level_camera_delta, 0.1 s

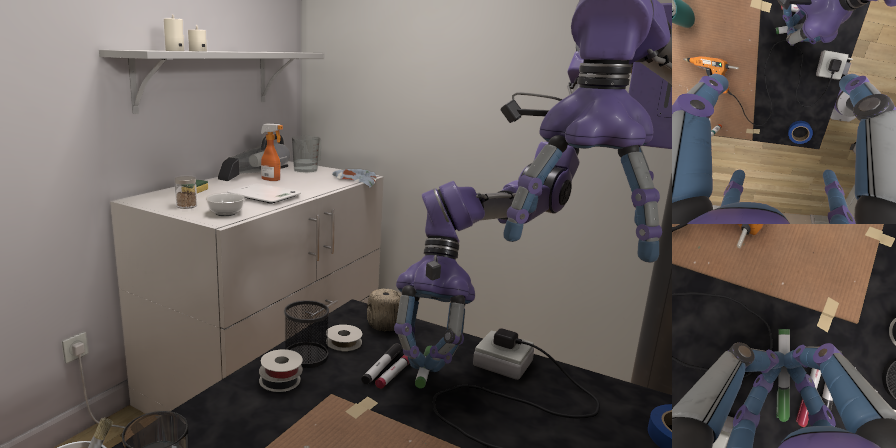R 162 504 857, -15 88 -45, -51 32 80, 5, tips 0 -10 173, 10 1 171, 5 15 176, -15 -5 176. L 339 219 743, 0 100 0, -33 0 94, 195, tips 0 110 179, 110 0 179, 0 -110 179, -110 0 179. Camera 1306, 1 29 96, 100 -2 0

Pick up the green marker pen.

R498510497501504501495t500505497i490500494m495482488r518505488
